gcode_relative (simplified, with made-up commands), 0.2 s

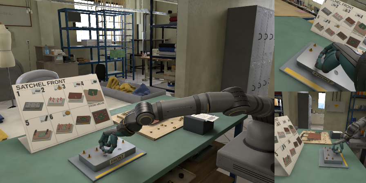R 417 583 49, 6 42 -90, 100 -1 6, 0, tips 15 32 90, 16 46 92, 5 37 57. Base. Camera -171 975 450, 70 -67 -24, -69 -72 -1

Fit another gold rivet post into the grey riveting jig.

G91 G1 X-0.6 Y-3.2 Z-8.7
